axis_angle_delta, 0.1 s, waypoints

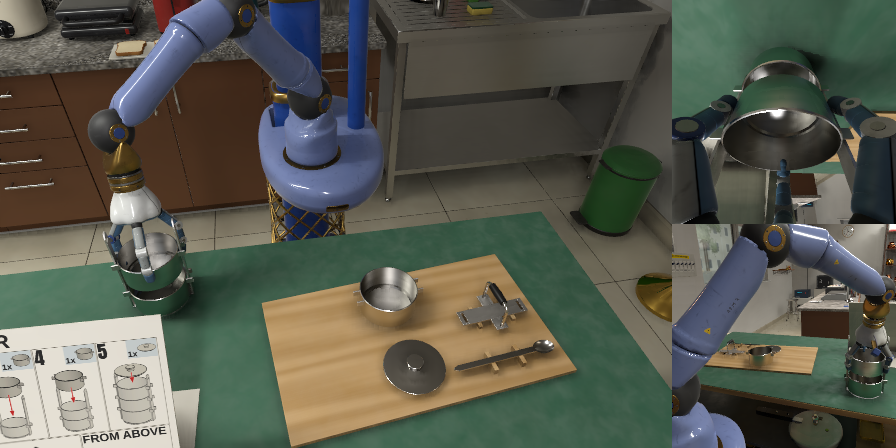R 482 -375 111, 33 6 -94, 37 91 18, 108, tips 0 -65 147, 54 30 147, -52 29 147. Base. Camera 1197 -156 800, -73 14 -67, 19 98 0

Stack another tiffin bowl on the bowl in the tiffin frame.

position: 0.0 -0.1 -1.8; rotation: 0.00 -0.98 -0.20 0.7; gripper: 9.4; thumb: 0.1 1.1 0.1; index: -1.6 -1.0 0.0; middle: 1.4 -0.8 0.0
base: 0.0 0.0 0.0
